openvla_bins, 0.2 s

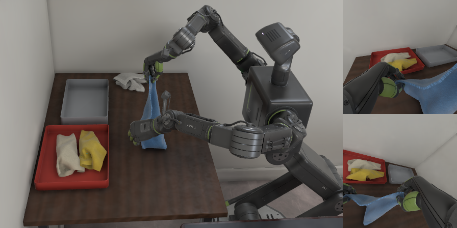R -71 -127 1677, -8 85 53, -88 -31 36, 0, tips 16 48 121, 23 59 125, 4 58 124, -13 54 122, -28 55 109. L -119 72 1649, -12 33 94, 99 -2 14, 0, tips 18 -45 122, 26 -57 125, 4 -52 123, -12 -52 122, -28 -53 109. Base. Camera 1935, 6 -83 -56

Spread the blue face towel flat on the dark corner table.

127 129 130 128 121 124 0 128 128 128 128 128 128 128 128 128 128 128 128 128 128 128 124 126 118 118 139 136 0 128 128 128 128 128 128 128 128 128 128 128 128 128 128 128 128 128 128
